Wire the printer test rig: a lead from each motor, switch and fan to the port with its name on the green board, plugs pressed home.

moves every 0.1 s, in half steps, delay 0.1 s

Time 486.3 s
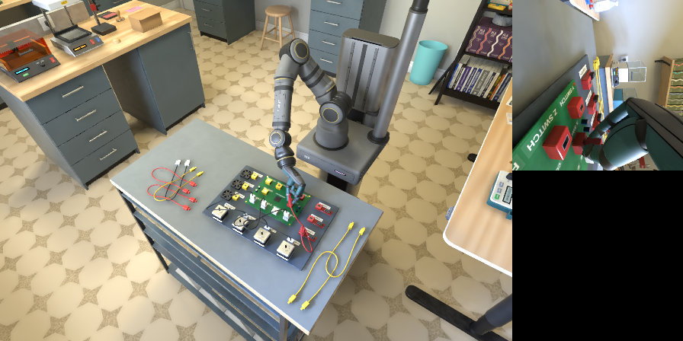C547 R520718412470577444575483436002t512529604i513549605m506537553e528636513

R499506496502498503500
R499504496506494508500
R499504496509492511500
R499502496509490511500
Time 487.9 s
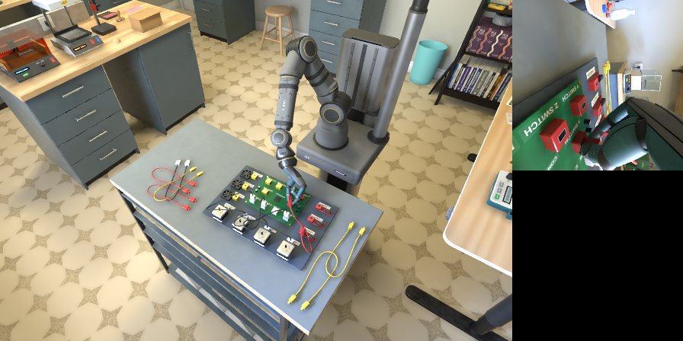C547 R520717412466578447581496441003t516528604i513549605m506537553e534630507

R499492498t502514495
R499488498t501512496i502489496
R500484500t500513496i502488496
R500482500t499514495i502488495
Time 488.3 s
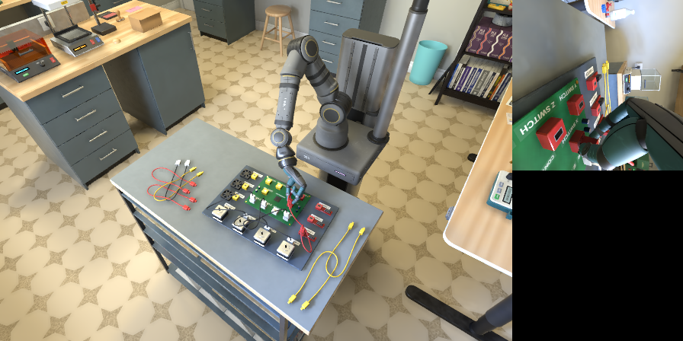C547 R520717412466578448581496441003t517527604i513549605m506537553e535630506

R501482502
hold
R500492500
hold
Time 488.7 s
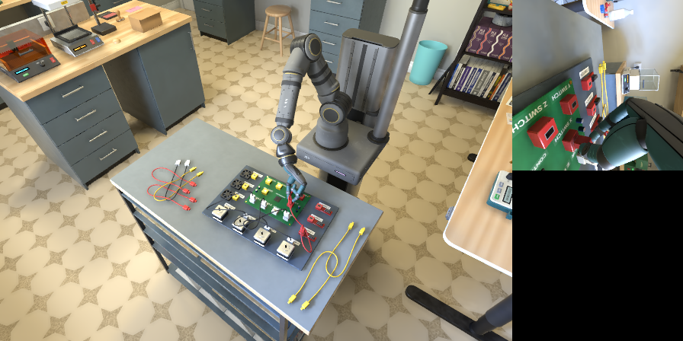C547 R520714412466578448581496441003t517528604i513549605m506537553e537628506

hold
Rt498514496
Rt498517494i503485494
R501498502t499525489i505477489
R501500502t499526488i504476488
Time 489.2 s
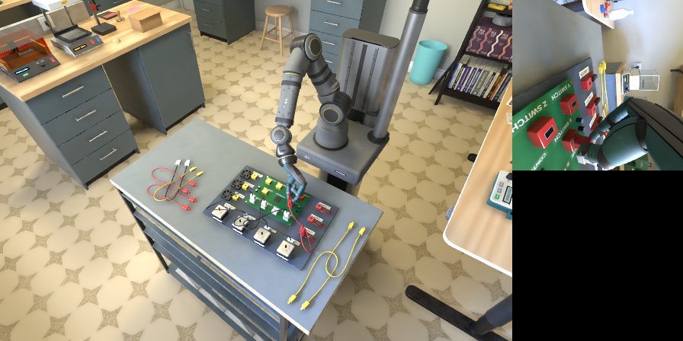C547 R520714412466578448581496441003t517528604i513549605m506537553e537628506

R501502502i504476488
R501502502
Ri504475488
Rt499518493i503481492
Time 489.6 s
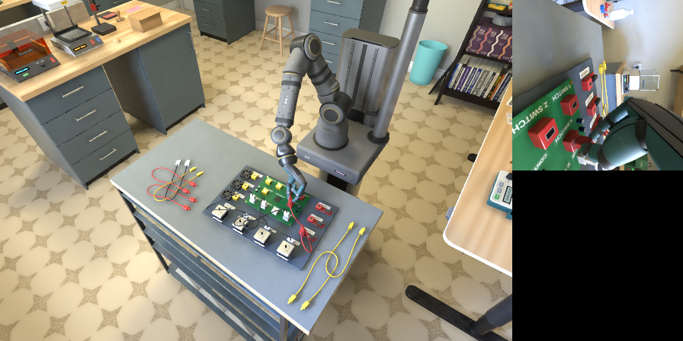C547 R521714412466578447581496441002t515529604i514549605m506537553e537628506

Rt499511497i502488496m500501499
hold
hold
Rt499512496
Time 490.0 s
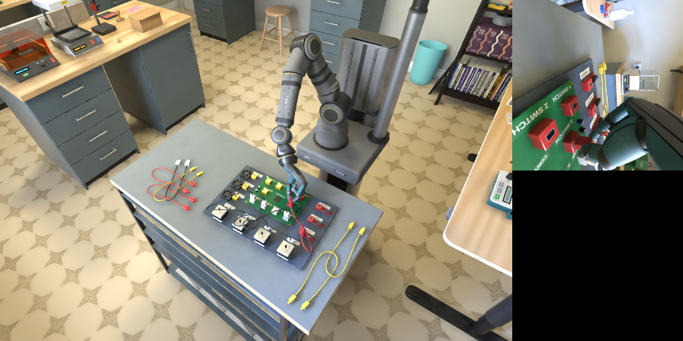C547 R521715412466578447581496441003t515528604i514550606m506538552e537628506

hold
R499502498
hold
hold
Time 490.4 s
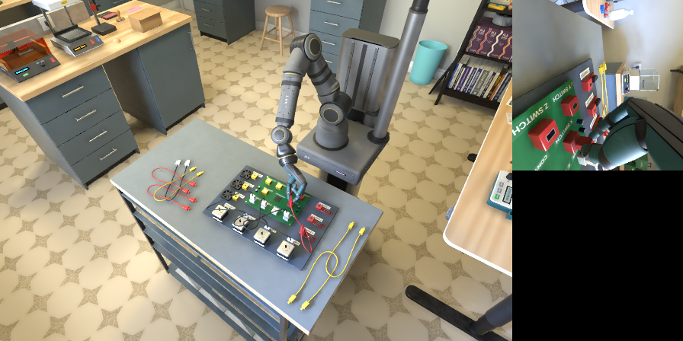C547 R521715412466578447581495441003t514528604i514550606m506538552e537628506

Rt500513496i502486495
Rt500515494i502483493
Rt501518493i503481492
Rt502523490i504476488
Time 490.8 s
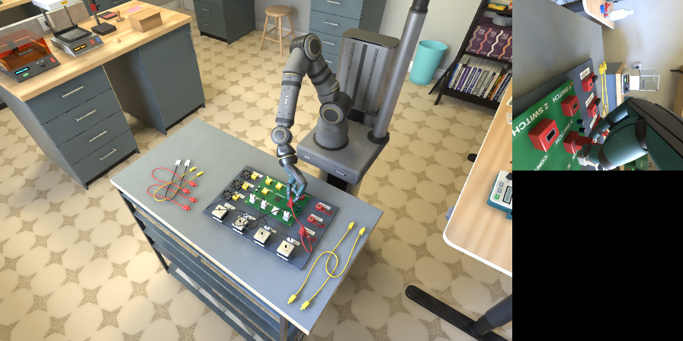C547 R521715412466578447581496441003t514528604i514550606m506538552e537628506

R500502500499502498500t501516494i503483493
R500504500498504497500t500512496i502486495
R500506500496506495500
R499506498496506495500t501516494i503484493
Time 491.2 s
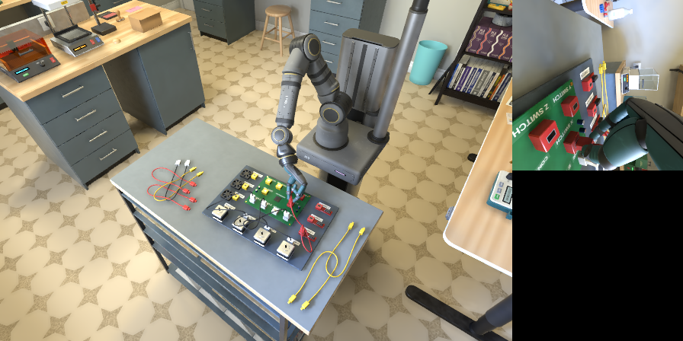C547 R521715412466578447580495440003t513528604i513550605m506538552e536629507

R499506498496506495500t503519493i504481492
R497508500499506496500t503521492i504478490
R497508500498508494500t505523490i505476488
R497508500496508495500t505526488i505473486
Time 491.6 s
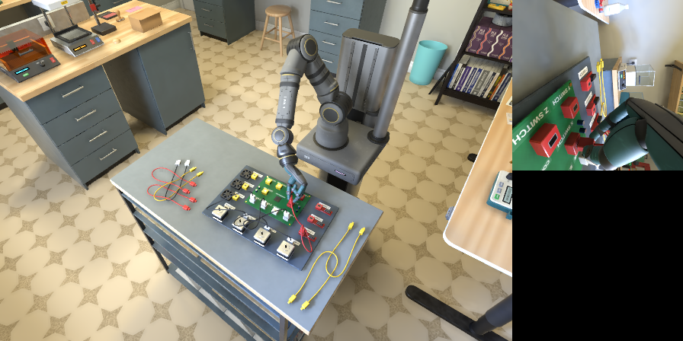C547 R521715412466578447578491437003t512529604i513550605m506538552e534630509

R497508500496508495500t506527487i506472485
R497510500496506495500
R497510500498506494500
R496510498498506494500
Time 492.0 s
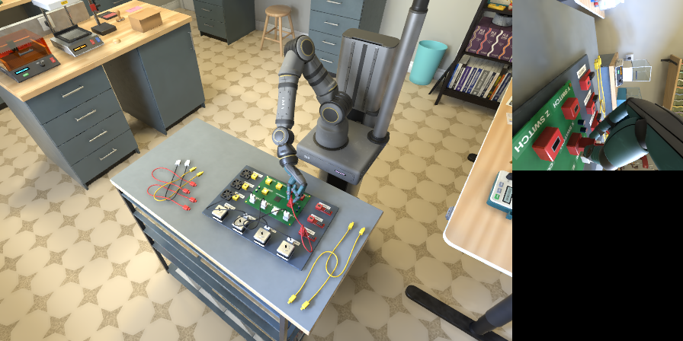C547 R521716412466577447574487434002t510529604i513550605m506538552e532632512

hold
R498508497
hold
Rt510526488i506473486
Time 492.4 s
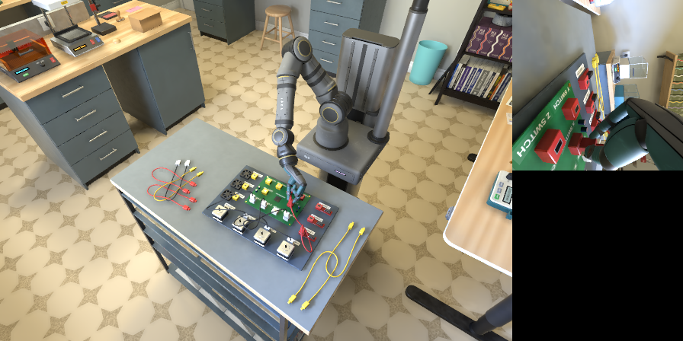C547 R521716412467578447572485433002t509530603i513550605m506538552e531634513

hold
R499500498
hold
hold
hold
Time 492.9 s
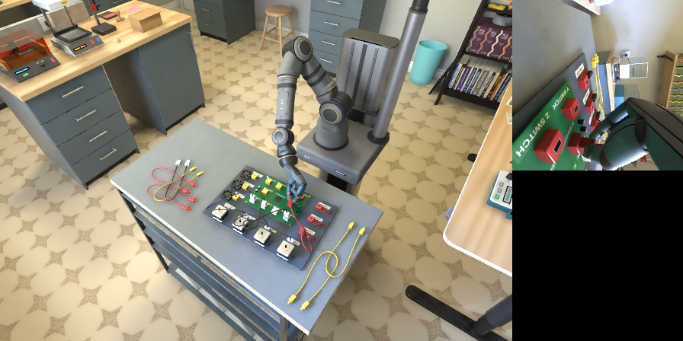C547 R521716412466578447572485432002t511529604i513550605m506538552e531634513

R499500498
hold
hold
hold
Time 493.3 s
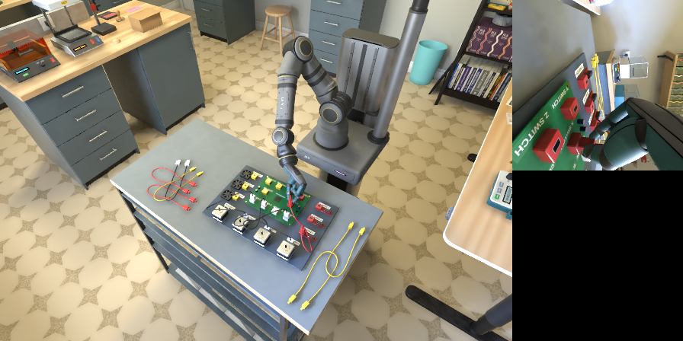C547 R521716412466578447572485432002t511529604i513550605m506538552e531633513

Rt509527487
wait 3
R500500500
Rt505516494i503484494
Rt500501500i500498500
Rt500499500i500501500
Rt500498500i499501500
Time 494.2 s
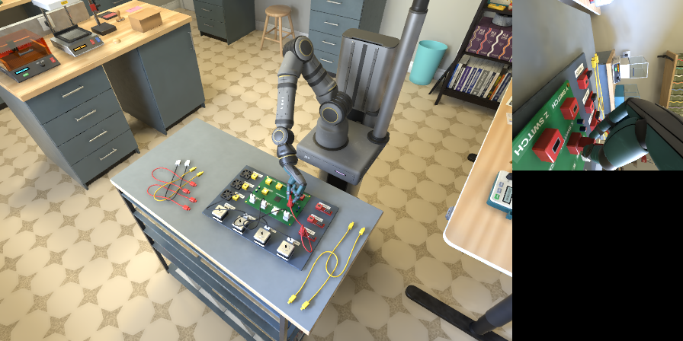C547 R521716412466578447572485432003t511529604i514551606m506538552e532633513

Rt501498499i500501499
Rt501498500i500502500
Rt501492500i500508499m500498503
Rt501490501i500511500m500499503
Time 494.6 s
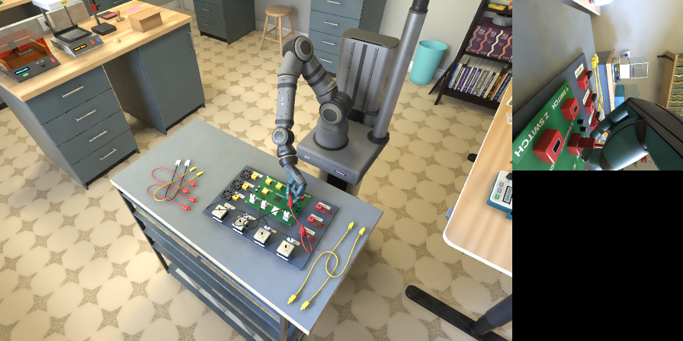C547 R521716412467578447572485432007t512526604i513553605m506538552e531633513

Rt501492501i500508500m499500506
Rt501496500m499501506
Rm500500505
Rm500499504
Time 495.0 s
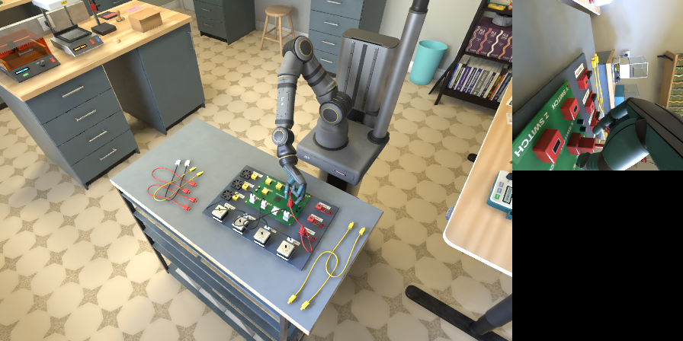C547 R521716412467578447572485432020t512517605i513562605m505538558e531633513

Rm500499503
R499502498
R501498502
R505486509
R512466521498502501500
